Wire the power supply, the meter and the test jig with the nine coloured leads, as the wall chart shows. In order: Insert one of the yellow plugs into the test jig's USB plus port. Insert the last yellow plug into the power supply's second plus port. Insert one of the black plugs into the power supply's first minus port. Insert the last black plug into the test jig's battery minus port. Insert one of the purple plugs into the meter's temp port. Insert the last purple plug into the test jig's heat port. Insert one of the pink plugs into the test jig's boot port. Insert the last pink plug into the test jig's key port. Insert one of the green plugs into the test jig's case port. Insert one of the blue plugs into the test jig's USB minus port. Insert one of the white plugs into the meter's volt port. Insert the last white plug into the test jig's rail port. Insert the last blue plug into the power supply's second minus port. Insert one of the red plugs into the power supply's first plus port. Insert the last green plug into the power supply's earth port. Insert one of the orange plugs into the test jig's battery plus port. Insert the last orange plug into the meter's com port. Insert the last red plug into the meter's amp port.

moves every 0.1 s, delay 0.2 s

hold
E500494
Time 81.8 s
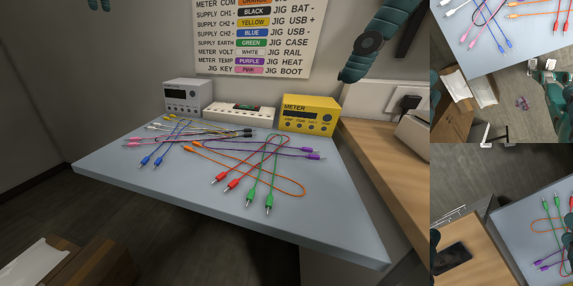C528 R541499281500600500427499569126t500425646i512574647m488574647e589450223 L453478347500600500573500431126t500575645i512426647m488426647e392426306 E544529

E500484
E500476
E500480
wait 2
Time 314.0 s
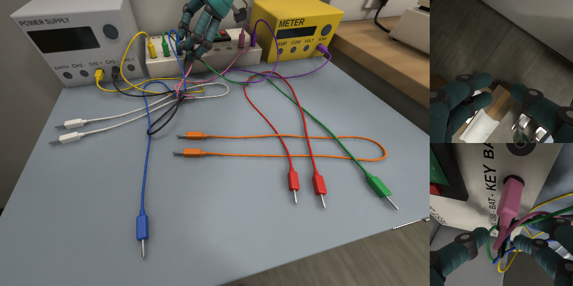C551 R479538359432574498531525408033t500479644i512539646m488519646e570478308 L375497290466594505567520572018t500518646i512482647m488483647e372428217 E485552

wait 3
R500495500
R500489500
R500486500
R501487500
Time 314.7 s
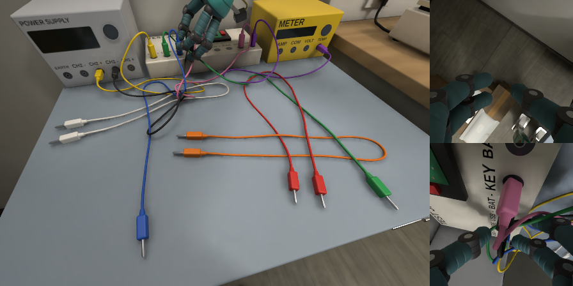C551 R479537359432574498531525408031t500481646i512539646m488518646e570478308 L375497290466594505567520572018t500518646i512482647m488483647e372428217 E485552

R501487500
R500488500
R500492500
hold
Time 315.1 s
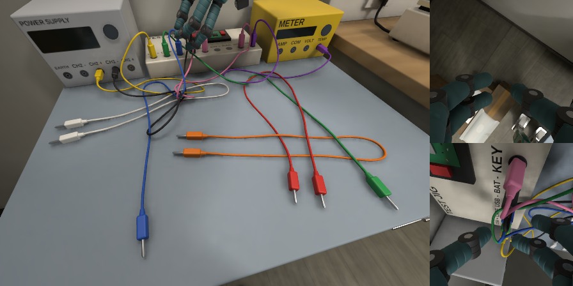C551 R479531359432574498530525408031t500481646i512539646m488518646e571475309 L375497290466594505567520572018t500518646i512482647m488483647e372428217 E485552

R500500500
hold
R500499500t500501500i500496500m500499500
R499491499503497500500i500488500
R498483497507491500500i500488500
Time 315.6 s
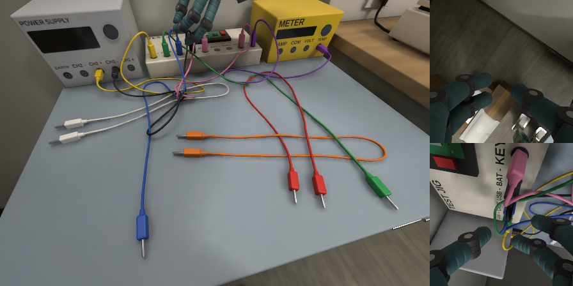C551 R479529359432574498531525408031t500481646i512539646m488518646e572473309 L375497290466594505567520572018t500518646i512482647m488483647e372428217 E485552

R494483492514482500500i500488500
R490488487521473500500i500488500
R486492482525468501500t500503499i500499500m500498500
R484494478526466502500t500510497i500496499m500492498
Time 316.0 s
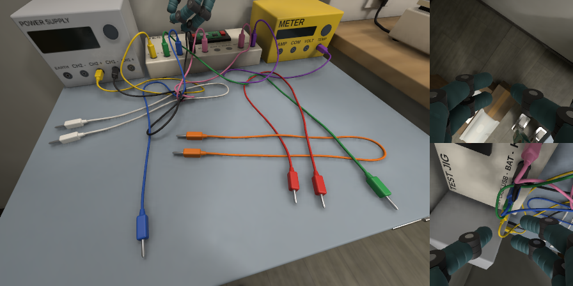C551 R477523357433574496547538420023t500482646i512526646m488517646e572471309 L375497290466594505567520572018t500518646i512482647m488483647e372428217 E485552

R483496475526465502500t500499500i500495500m500500501
R482497474526466502500t500497501i500496500m500502500
R480499472526466503500i500496501m500504501
R479499471525466504500i500498500
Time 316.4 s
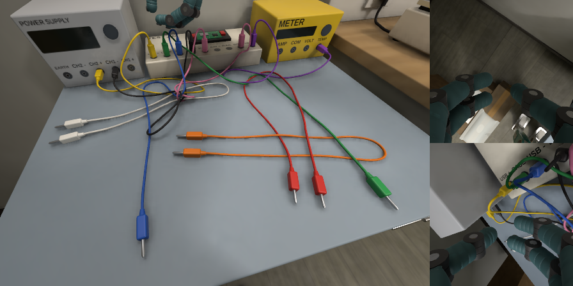C551 R470521347434575492574562472015t500485644i512520646m488514646e571471309 L375497290466594505567520572018t500518646i512482647m488483647e372428217 E485552

R479500470524467504500
R480500470525467504500
R479500470525467505500
R479500470524467505500
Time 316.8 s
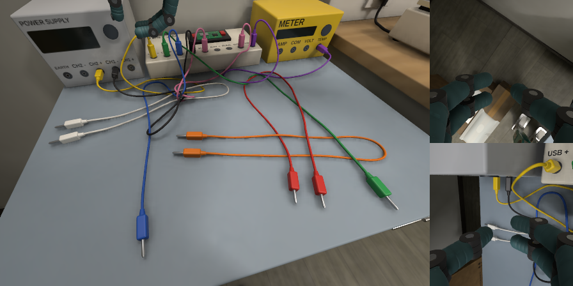C551 R462521334435575488569565533018t500482645i512518646m488517647e568473310 L375497290466594505567520572018t500518646i512482647m488483647e372428217 E485552

R479501470524467505500
R478501470524466506500
R479503471524466507500
R480506472524466507500
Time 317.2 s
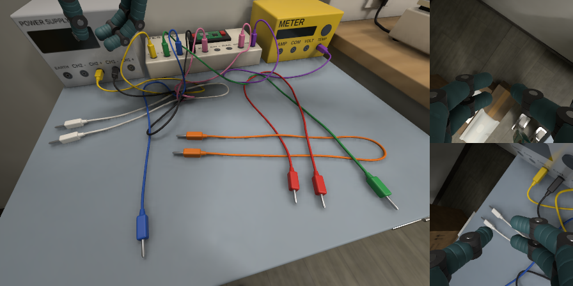C551 R453521321437576484535547581018t500482645i512518646m488517647e563475309 L375497290466594505567520572018t500518646i512482647m488483647e372428217 E485552

R481511473524466507500
R482514474524466508500
R484520476524466509500
R486525479523467509500
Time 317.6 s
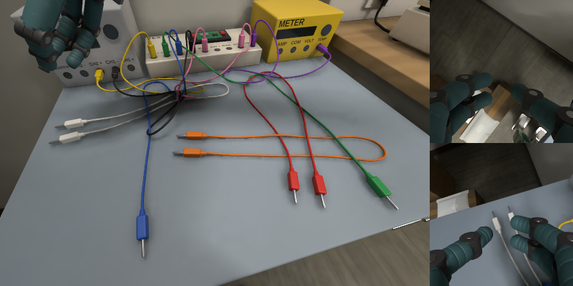C551 R444525309438576479485515598018t500482645i512518646m488517647e556478309 L375497290466594505567520572018t500518646i512482647m488483647e372428217 E485552

R489528484521469508500
R491528489518474508500
R495526493512483505500
R499523497506492502500
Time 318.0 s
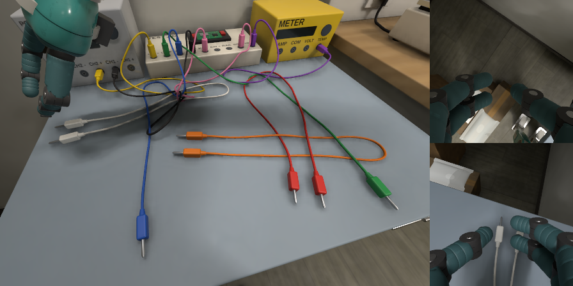C551 R439535301440576475443481580018t500482645i512518646m488517647e549484306 L375497290466594505567520572018t500518646i512482647m488483647e372428217 E485552

R500513500502497501500
hold
R500500500
hold
